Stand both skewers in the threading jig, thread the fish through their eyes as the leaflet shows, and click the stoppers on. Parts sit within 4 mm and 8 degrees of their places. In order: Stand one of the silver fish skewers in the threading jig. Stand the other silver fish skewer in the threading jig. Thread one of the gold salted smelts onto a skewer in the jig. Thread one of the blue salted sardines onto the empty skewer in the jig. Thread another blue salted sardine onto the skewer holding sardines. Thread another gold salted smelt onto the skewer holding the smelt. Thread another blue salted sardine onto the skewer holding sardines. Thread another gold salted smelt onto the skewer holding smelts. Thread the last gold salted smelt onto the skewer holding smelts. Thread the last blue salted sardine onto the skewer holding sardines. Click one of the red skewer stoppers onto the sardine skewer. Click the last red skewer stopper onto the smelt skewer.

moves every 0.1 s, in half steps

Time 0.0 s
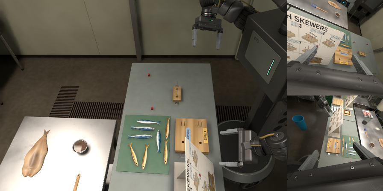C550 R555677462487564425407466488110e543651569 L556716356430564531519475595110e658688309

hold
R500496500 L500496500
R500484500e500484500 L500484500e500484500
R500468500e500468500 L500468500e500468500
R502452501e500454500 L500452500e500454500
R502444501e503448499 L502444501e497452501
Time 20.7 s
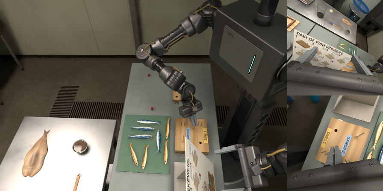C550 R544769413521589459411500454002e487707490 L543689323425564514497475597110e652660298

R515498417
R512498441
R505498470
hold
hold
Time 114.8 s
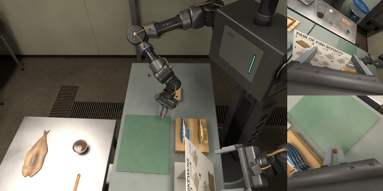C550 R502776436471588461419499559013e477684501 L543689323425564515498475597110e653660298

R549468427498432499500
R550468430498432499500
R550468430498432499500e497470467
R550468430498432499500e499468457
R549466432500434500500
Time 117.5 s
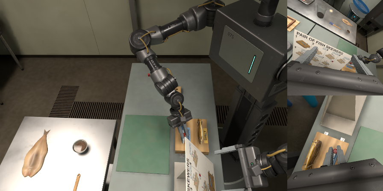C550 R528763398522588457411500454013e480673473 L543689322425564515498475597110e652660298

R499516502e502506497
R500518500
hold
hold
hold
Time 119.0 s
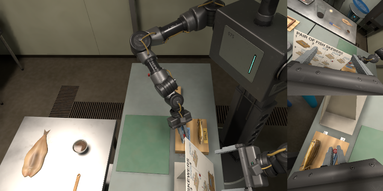C550 R528766398522587456411499454013e481675473 L543689323425564515498475597110e653661298

R499496502
R500494500
R500498500
R502506501
R502508501
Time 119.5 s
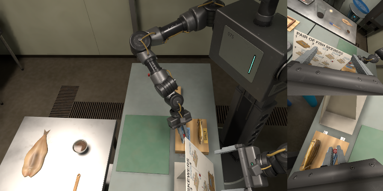C550 R528766398522588457411499454013e481674472 L543689323425564515498475597110e652661298

hold
hold
R498504499501500498515
hold
hold
hold
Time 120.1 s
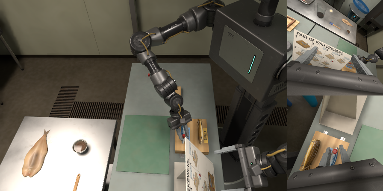C550 R528767398522588457411500454028e481675472 L543689323425564515498475597110e652661298

R501498503499500502512
R498488511499504502500
R492478523500510500500
R480484549500522500500
R471498574500532500500
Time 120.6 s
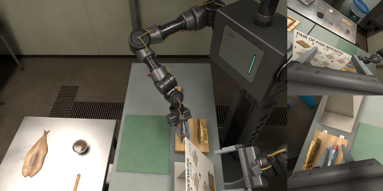C550 R526764402519588456408499460040e479673477 L543689322425564515498475597110e652660298

R465510594500538500500
R465510599500540500500e483514593
R464512600500542500500e486510596
R463512598500542500500
R465512599501542498500
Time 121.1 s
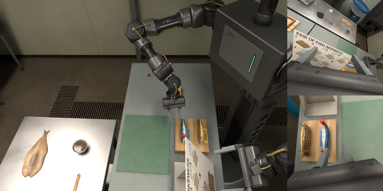C550 R518766423505588452401499489040e475676500 L543689323425564515498475597110e653660298

R464512600501542498500
R464512600500540500500
R464512600500540500500e515512614
R464512600500540500500e527518620
R464512600500542500500e540526630
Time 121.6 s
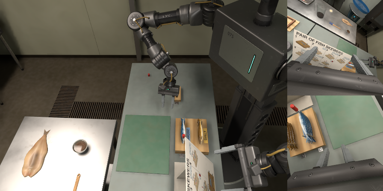C550 R509769450487588454404500527040e478680528 L543689323425564515498475597110e653660298

R463512602500542500500
R466510602500542500500
R464510603500542500500
R463512602502542501500
R464512600502542501500
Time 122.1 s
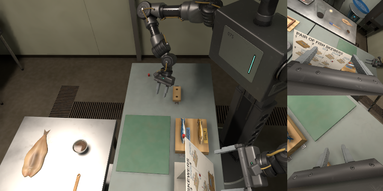C550 R500772475472588461419500559040e492683557 L543689323425564515498475597110e652660298

R464512603499542502500
R464510603499542502500e560478577
R464510603500540500500
R466510602500540500500
R466512604500542500500
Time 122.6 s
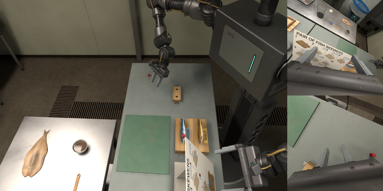C550 R492775501460588473445500583040e506678575 L543689323425564515498475597110e653660298

R467510603500542500500
R467510603500542500500
R468510601500540500500
R471510593502536501500
R476508577502530501500
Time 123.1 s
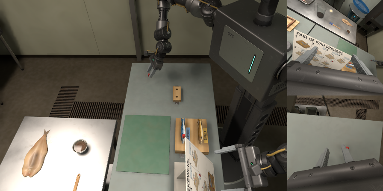C550 R484777525454588488476500597040e517672584 L543689323425564515498475597110e653660298

R482506557500524500500
R489504531500514500500
R495502511
R499500502
hold
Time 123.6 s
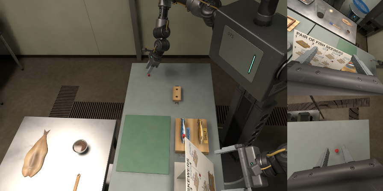C550 R482778533453588494487500599040e519671586 L543689323425564515498475597110e653660298

hold
R501522503
R502544504
R503554502
R502546501500502500500
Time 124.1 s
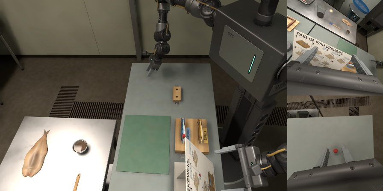C550 R482786534453588494487500599040e516674583 L543689323425564515498475597110e653660298

R500532500
R500516500
hold
hold
R502500501500500500460
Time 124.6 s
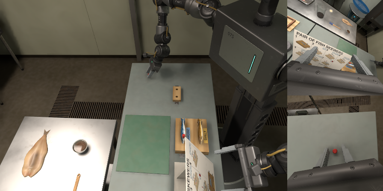C550 R482789534452588494488500599040e514677581 L543689323425564515498475597110e653660298

hold
hold
hold
hold
hold
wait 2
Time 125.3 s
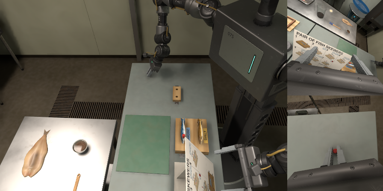C550 R482789534453588494488500599013e514677581 L543689323425564515498475597110e653660298

R507488490500496500500
R516478475500488500500
R535474449500478500500
R552478427500468500500
R564480412500460500500
